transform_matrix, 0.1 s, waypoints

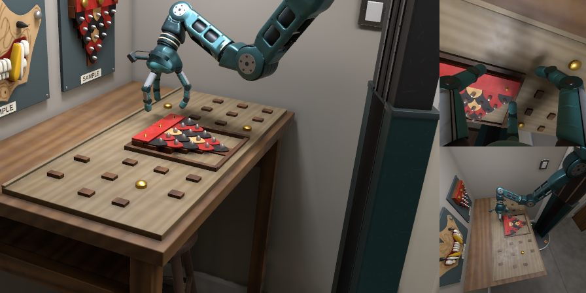R 474 -204 87, 0 1 -100, -59 -81 0, 95, tips 0 -61 153, 46 27 153, -46 27 153. Base. Camera 336 1295 601, -2 -92 -39, -100 -1 7
matrix: 0.810 -0.586 -0.004 0.474 -0.586 -0.810 0.007 -0.204 -0.007 -0.003 -1.000 0.087; gripper: 0.095; thumb: 0.000 -0.061 0.153; index: 0.046 0.027 0.153; middle: -0.046 0.027 0.153
base: 0.000 0.000 0.000

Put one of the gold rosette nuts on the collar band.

matrix: 0.780 -0.626 -0.004 0.474 -0.626 -0.780 0.001 -0.268 -0.004 0.001 -1.000 0.086; gripper: 0.070; thumb: 0.000 -0.049 0.153; index: 0.033 0.019 0.144; middle: -0.034 0.019 0.145
